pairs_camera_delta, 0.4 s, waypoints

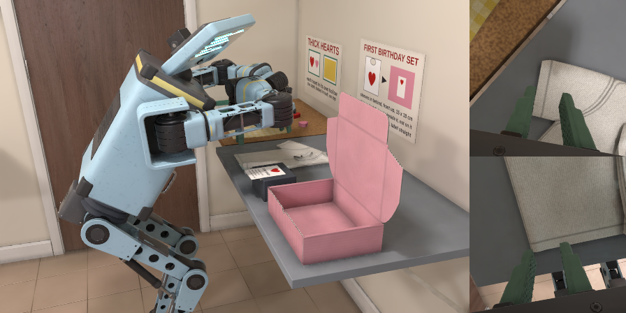R 20 -61 1755, 5 93 36, 24 34 -91, 29. L 207 -114 1868, 23 82 53, 69 25 -68, 29. Base. Camera 672, -4 -93 -37

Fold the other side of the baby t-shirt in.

R: position x=-1 y=+46 z=+30 rotation rx=+0.1 ry=+0.0 rz=+0.0 | L: position x=+10 y=+50 z=+20 rotation rx=+0.0 ry=+0.1 rz=+0.0 | base forward=+0 left=+0 turn_left=+0.0
